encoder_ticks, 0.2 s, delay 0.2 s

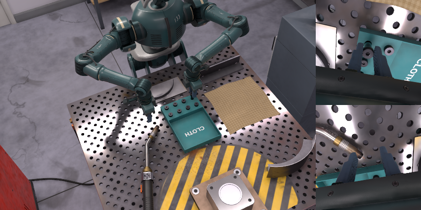R joints 113 51 -112 98 -77 85 -47, 475 -269 951, 0 -1 -100, -100 0 0, 44. L joints 105 13 -103 94 -76 80 -12, 428 -4 925, 0 0 -100, 100 1 0, 21. Torso joints 332. Base. Camera 1464 -525 2322, -59 19 -79, 40 92 -8
3334,2630,778,3164,1174,3020,1518,44,3242,2199,877,3117,1187,2958,1915,21,332,0,0,2048

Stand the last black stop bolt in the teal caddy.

3334,2630,778,3164,1174,3020,1518,44,3233,2198,871,3118,1178,2949,1916,15,332,0,0,2048
